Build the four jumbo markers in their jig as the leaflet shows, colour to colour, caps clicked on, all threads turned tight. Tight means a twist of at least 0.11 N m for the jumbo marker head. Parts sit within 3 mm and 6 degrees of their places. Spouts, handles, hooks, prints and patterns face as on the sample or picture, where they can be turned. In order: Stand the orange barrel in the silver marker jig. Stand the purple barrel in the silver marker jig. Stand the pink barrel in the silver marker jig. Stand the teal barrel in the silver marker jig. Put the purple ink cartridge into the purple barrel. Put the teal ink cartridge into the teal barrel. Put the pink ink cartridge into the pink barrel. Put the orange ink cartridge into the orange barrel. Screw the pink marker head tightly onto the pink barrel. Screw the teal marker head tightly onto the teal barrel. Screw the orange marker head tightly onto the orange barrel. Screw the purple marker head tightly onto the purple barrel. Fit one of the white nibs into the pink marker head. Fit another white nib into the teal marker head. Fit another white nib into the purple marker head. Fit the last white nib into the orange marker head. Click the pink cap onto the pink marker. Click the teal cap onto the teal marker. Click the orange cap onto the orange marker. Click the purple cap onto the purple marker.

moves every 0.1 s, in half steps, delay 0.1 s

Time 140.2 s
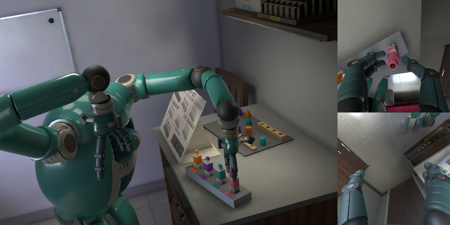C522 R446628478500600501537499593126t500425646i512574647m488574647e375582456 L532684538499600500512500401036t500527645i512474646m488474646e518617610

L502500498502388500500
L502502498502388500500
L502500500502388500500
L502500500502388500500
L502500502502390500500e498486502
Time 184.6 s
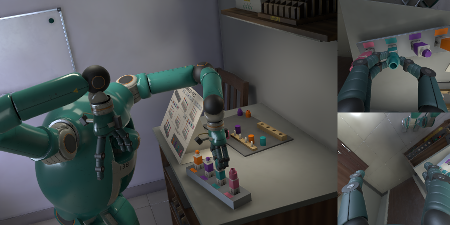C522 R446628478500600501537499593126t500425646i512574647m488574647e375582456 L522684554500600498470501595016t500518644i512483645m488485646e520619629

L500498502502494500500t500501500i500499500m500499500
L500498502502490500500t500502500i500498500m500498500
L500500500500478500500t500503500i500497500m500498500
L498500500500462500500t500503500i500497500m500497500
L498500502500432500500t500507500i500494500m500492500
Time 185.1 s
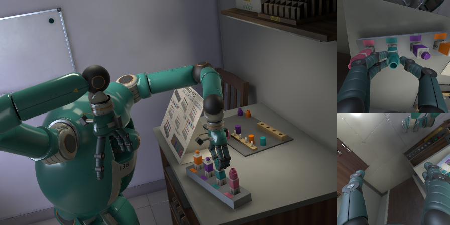C522 R446628478500600501537499593126t500425646i512574647m488574647e375582456 L522684554500600499458501591024t500521645i512480646m488482646e520619629

L498500500502404502500t500505500i500494500m500491500
L500500500502392502500i500496500m500494500
L500500500502388500500m500498500
L498500500500388500500e498488500
L498500500500388502500
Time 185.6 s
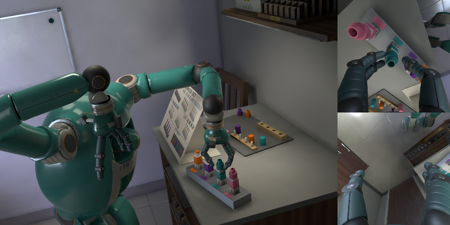C522 R446628478500600501537499593126t500425646i512574647m488574647e375582456 L522684555500600499403500523036t500527645i512474646m488473646e520619628

L500498500500388502500t500500501
L500502500502388502500
L498500498502388500500
L498500498502388500500
L500500498500388500500e498488498
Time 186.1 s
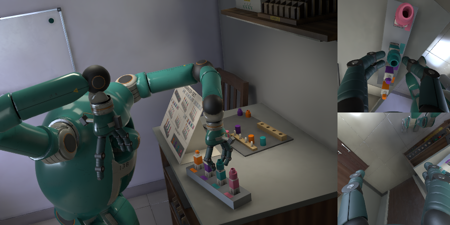C522 R446628478500600501537499593126t500425646i512574647m488574647e375582456 L522684554500600499430499428036t500527646i512474646m488474646e520617628

L500500498500388502500
L500498498500388502500
L500500500502390502500
L502500500502388500500
L502500500502388500500
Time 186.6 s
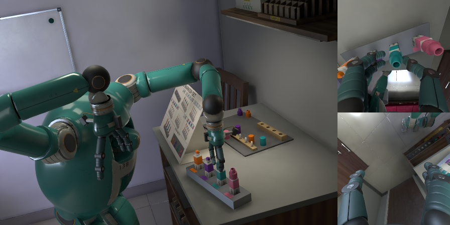C522 R446628478500600501537499593126t500425646i512574647m488574647e375582456 L522684554500600499526499403036t500527646i512474646m488474646e520615628

L500500498500388502500e498488498
L500500498500388502500
L502500500502388502500
L502500500502388500500
L502500500502388500500
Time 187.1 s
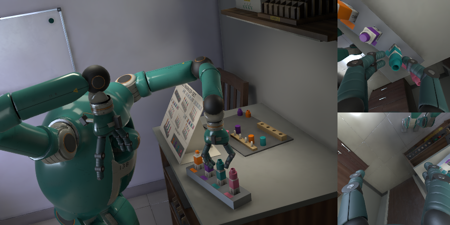C522 R446628478500600501537499593126t500425646i512574647m488574647e375582456 L522684554499600499596500473036t500527646i512474646m488474646e519613627

L502500500500390502500
L502500502500388502500e498488500
L500500502502388500500
L500500502502388500500
L500500500500396502500
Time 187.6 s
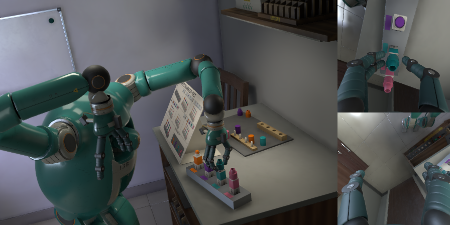C522 R446628478500600501537499593126t500425646i512574647m488574647e375582456 L522684554500600499573500569036t500527646i512474646m488474646e519610627

L500500500500434502500
L500500500500476500500
hold
L500500500500500500500
Lt500495500i500503501m500503501
L502498498t500489500i500511501m500511501
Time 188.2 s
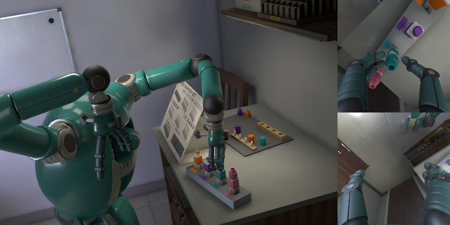C522 R446628478500600501537499593126t500425646i512574647m488574647e375582456 L522684554500600499540501592036t500527646i512474646m488474646e519610627

L505496497t500494500i500511500m500511500
L503496497t500494500i500506500m500506500
L500498498500502500500t500492497i500505498m500505498
L500498500500508500500t500478490i500514494m500515494
L500500500500514500500t500468482i500524489m500524489
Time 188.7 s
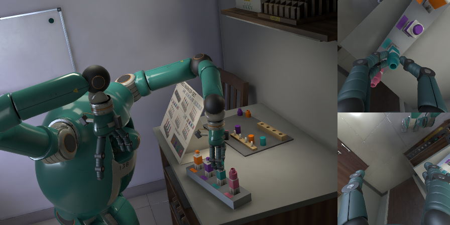C522 R446628478500600501537499593126t500425646i512574647m488574647e375582456 L523683554500600499541501591021t500519646i512482647m488481647e519610626

L502500500500524500500i500524489m500525489
L502500500500538500500t500469483i500525489m500526488
L500500500498568498500t500469482i500526488m500527487
L500500498498596498500t500468482i500527488m500528487e500502498
L500502498500608498500
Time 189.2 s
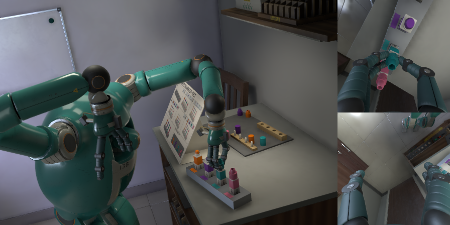C522 R446628478500600501537499593126t500425646i512574647m488574647e375582456 L523683554500600499568501573017t500516644i512483646m488482647e519611627

L500502498500610498500
L500502500500612498500
L500502500498612500500
L500502500498612500500
L500500498500612498500e500504498
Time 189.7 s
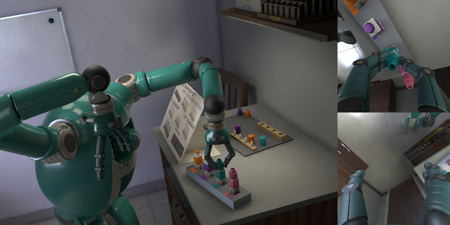C522 R446628478500600501537499593126t500425646i512574647m488574647e375582456 L523684553499600499598500480017t500516645i512483646m488482647e519613627

L500500498500612498500
L498500498498612498500
L498500500498612498500
L498500500498612498500
L498500500498612500500e500502500
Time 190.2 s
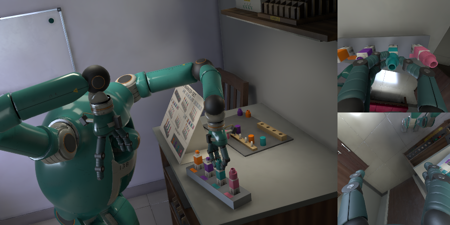C522 R446628478500600501537499593126t500425646i512574647m488574647e375582456 L523684553500600499534499406017t500516645i512483646m488482647e520615627

L498500500500612500500
L500500500500612498500
L498500500498612498500
L498500502498614500500
L500500502498612500500
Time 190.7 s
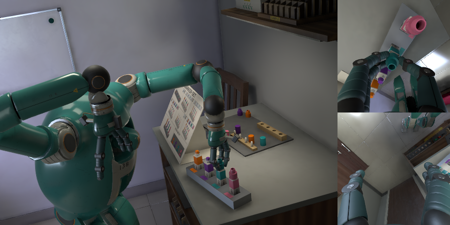C522 R446628478500600501537499593126t500425646i512574647m488574647e375581456 L523684553500600499436499423017t500516645i512483646m488482647e520617627

L500500502498610500500e500498500
L500500500500610498500
L500500500500610498500
L500500502498612500500
L500500502498612500500
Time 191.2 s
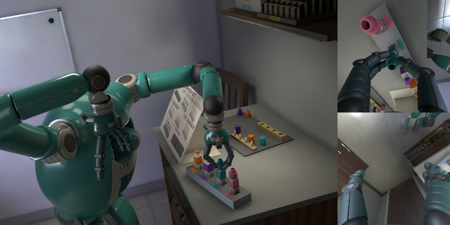C522 R446628478500600501537499593126t500425646i512574647m488574647e375581456 L523684553500600499401500515017t500516645i512483646m488482647e520618627

L502500502500612498500
L500500500500612498500t500469483i500526488m500527487
L500500500500604500500
L500500500500566500500e500496500
L502500500500526500500
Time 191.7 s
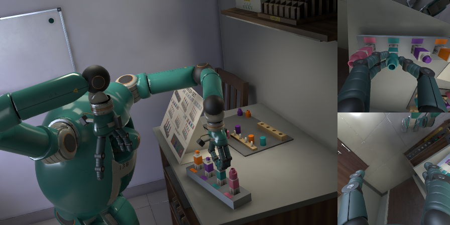C522 R446628478500600501537499593126t500425646i512574647m488574647e375582456 L523684554500600499460501592017t500517645i512483646m488482647e520620628

hold
L500500500
Lt500476488i500520492m500521491
L500500500500498500500t500491497i500507498m500508498
L500498500t500501500i500499500m500499500
L500498500500496500500t500502500i500498500m500498500
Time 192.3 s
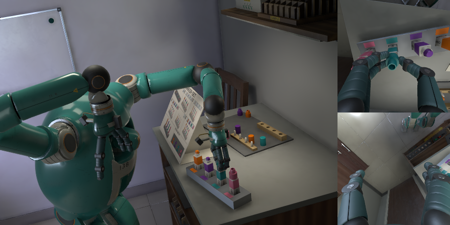C522 R446628478500600501537499593126t500425646i512574647m488574647e375582456 L523684554500600499470501595018t500517645i512483647m488482647e520619628

L500498500500490500500t500503500i500497500m500497500
L500498500500478500500t500503500i500497500m500496500
L500500500500462500500t500507500i500494500m500494500
L500500500500432500500
L498500500502404502500
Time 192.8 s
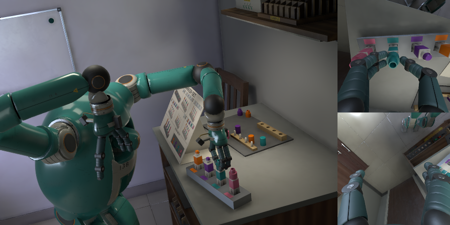C522 R446628478500600501537499593126t500425646i512574647m488574647e375582456 L523684554500600499455501589029t500523645i512478647m488477647e520619628

L498500500502390502500
L500500498500388502500
L500500498500388500500e500490502
L500500500502388500500
L500500500502388502500
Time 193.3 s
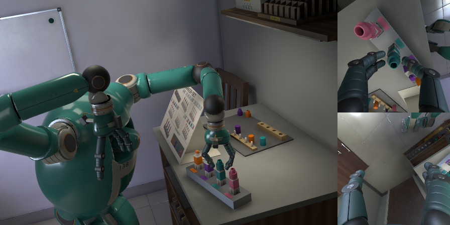C522 R446628478500600501537499593126t500425646i512574647m488574647e375582456 L523684553500600499401500513036t500527645i512474647m488474647e520618628

L500500498500388502500
L500500498500388500500
L500500500502388500500e498490498
L500500500502388502500
L502500500500388502500
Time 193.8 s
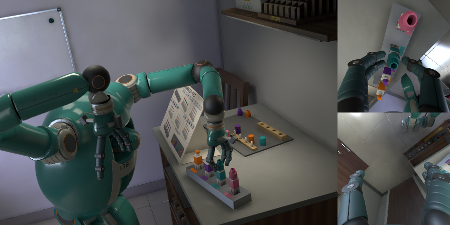C522 R446628478500600501537499593126t500425646i512574647m488574647e375582456 L523684553500600499438499421036t500527645i512474647m488473647e520617627

L502500500500390502500
L502500500502388500500
L502500500502388500500e499488496
L500500498502388500500
L500500500500388502500
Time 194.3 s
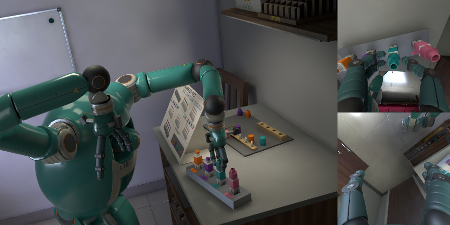C522 R446628478500600501537499593126t500425646i512574647m488574647e375582456 L523684553500600499536499407036t500527645i512474647m488473647e520615627

L500500500500388502500
L502500502502388502500
L502500502502388502500e498488500
L500500502500388500500
L500498500500388500500
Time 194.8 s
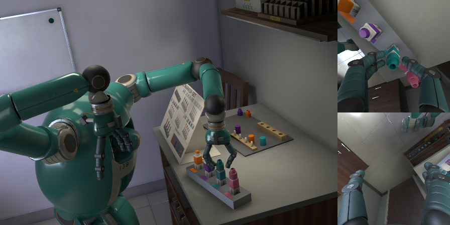C522 R446628478500600501537499593126t500425646i512574647m488574647e375582456 L523684553499600499599501484036t500527645i512474647m488473647e519613627

L500500502502388502500
L500500502502388502500
L500500500502388500500e497486497
L500500500500394500500
L500500500500434500500
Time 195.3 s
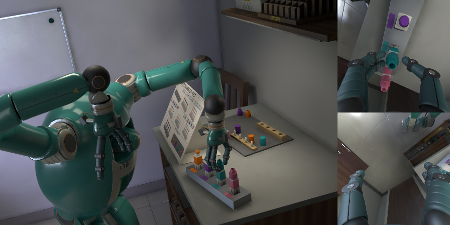C522 R446628478500600501537499593126t500425646i512574647m488574647e375582456 L523684554500600499565501576036t500527645i512474647m488473647e519611626

L500502502500476502500
hold
L500500500500500500500
hold
hold
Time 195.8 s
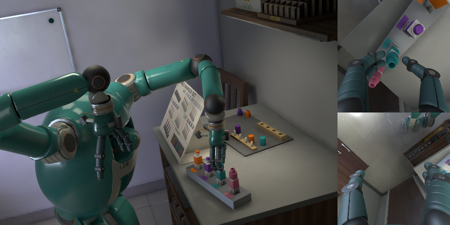C522 R446628478500600501537499593126t500425646i512574647m488574647e375581456 L523684554500600499540501592036t500527645i512474647m488473647e519610626

Lt500496501i500505500m500505500
L498498500t500489501i500511500m500512500
Lt500489497i500509497m500510497
L498500500500502500500t500497499i500503499m500503499
L500500500500506500500t500491497i500506498m500507498
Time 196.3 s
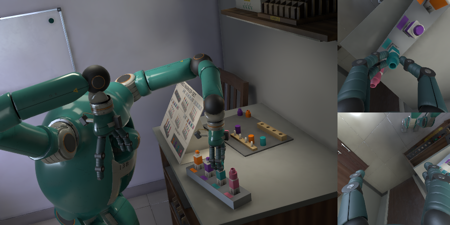C522 R446628478500600501537499593126t500425646i512574647m488574647e375581456 L523684554500600499540501592022t500520645i512481646m488481646e519610626

L500500498500514500500t500476490i500518494m500519494
L500500498500524500500t500462478i500530487m500530486
L500500500500538500500t500458471i500535482m500535481
L500500500498568500500t500460472i500534482m500533482
L502500500498596498500t500465478i500531485m500529485
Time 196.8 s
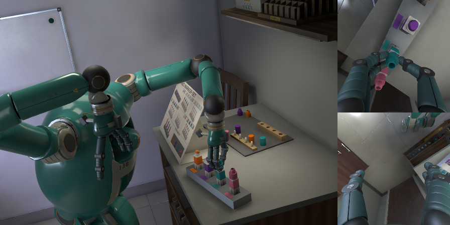C522 R446628478500600501537499593126t500425646i512574647m488574647e375581456 L523684553499600499561501579017t500516644i512482646m488483646e519610626

L502502500500608498500t500470484i500527488m500525489
L500502500500612498500t500474487i500524490m500522491e500504498
L500502498500612498500
L500502498498612498500
L500502498498610500500t500472485m500523490
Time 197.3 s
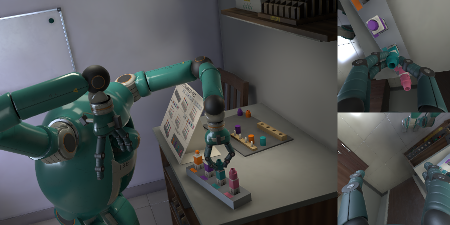C522 R446628478500600501537499593126t500425646i512574647m488574647e375581456 L523684553500600499600500491017t500517645i512482646m488483646e519612626

L500502500500612498500t500471484i500525489m500524489
L498502500500612498500t500470483i500527488m500525488
L498502500498612498500t500472485i500525489m500523490e502502500
L498502500498612500500
L500502500498612500500t500468482i500528487m500526488
